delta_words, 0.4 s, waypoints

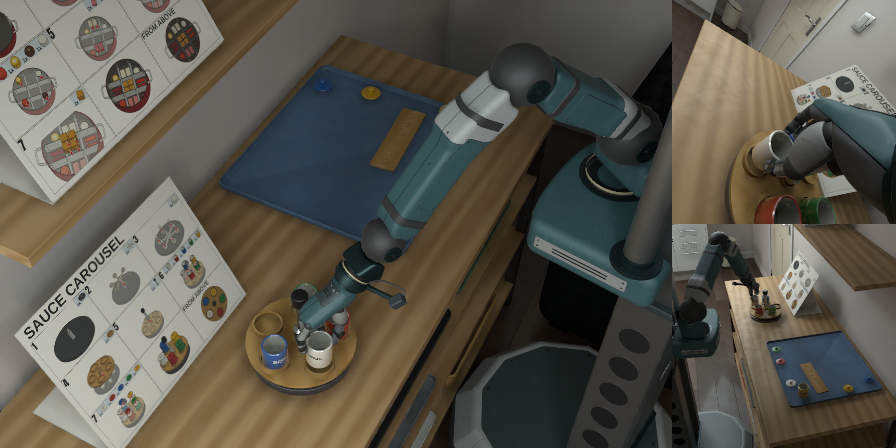R -28 1361 994, -7 100 -3, -90 -7 -42, 27, tips 16 18 124, 15 74 125, 7 45 63. Base. Camera 1473, 0 73 69, 100 0 0

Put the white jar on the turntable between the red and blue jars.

R down 8 away 1 cw 1 tipright 1 close 15t501511498i501490499m500500500 B500500500
